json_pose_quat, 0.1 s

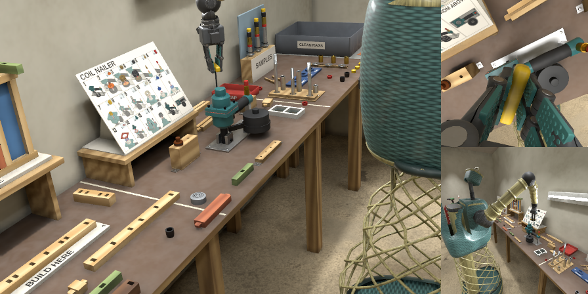R 746 -230 292, 0 2 -100, -79 -62 -1, 17. Base. Camera 13 1521 845, 35 -84 -42, -93 -35 -9
{"arm": {"position": [0.746, -0.230, 0.292], "rotation": [0.006, -0.899, 0.437, 0.005], "gripper": 0.017}, "base": [0.000, 0.000, 0.000]}

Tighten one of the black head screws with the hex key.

{"arm": {"position": [0.746, -0.230, 0.291], "rotation": [-0.002, -0.781, 0.625, 0.001], "gripper": 0.000}}
